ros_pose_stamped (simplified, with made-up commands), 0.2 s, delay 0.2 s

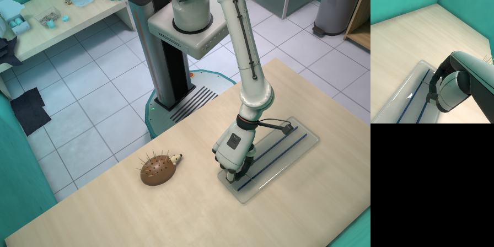R 605 -370 14, 16 9 -98, -8 -99 -11, 0, tips 24 59 154, 27 73 156, 9 62 93, -14 58 83, -30 58 75. Base. Camera 821 -728 954, -44 34 -83, 73 68 -11
pose: {position: {x: 0.6049, y: -0.3704, z: 0.0142}, orientation: {x: -0.995, y: 0.046, z: -0.077, w: 0.050}}
gripper: {position: 0.0000}
thumb: {thumb_x: 0.0241, thumb_y: 0.0590, thumb_z: 0.1542}
index: {index_x: 0.0268, index_y: 0.0730, index_z: 0.1556}
middle: {middle_x: 0.0094, middle_y: 0.0620, middle_z: 0.0930}
ring: {ring_x: -0.0136, ring_y: 0.0579, ring_z: 0.0832}
little: {little_x: -0.0303, little_y: 0.0582, little_z: 0.0751}
base: {forward: 0.0000, left: 0.0000, turn_left: 0.000}

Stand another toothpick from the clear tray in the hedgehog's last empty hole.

pose: {position: {x: 0.6152, y: -0.3718, z: 0.0315}, orientation: {x: -0.995, y: 0.045, z: -0.077, w: 0.050}}
thumb: {thumb_x: 0.0254, thumb_y: 0.0609, thumb_z: 0.1522}
index: {index_x: 0.0272, index_y: 0.0720, index_z: 0.1546}
middle: {middle_x: 0.0090, middle_y: 0.0627, middle_z: 0.0949}
ring: {ring_x: -0.0142, ring_y: 0.0592, ring_z: 0.0841}
little: {little_x: -0.0295, little_y: 0.0576, little_z: 0.0763}
base: {forward: 0.0001, left: 0.0002, turn_left: 0.000}
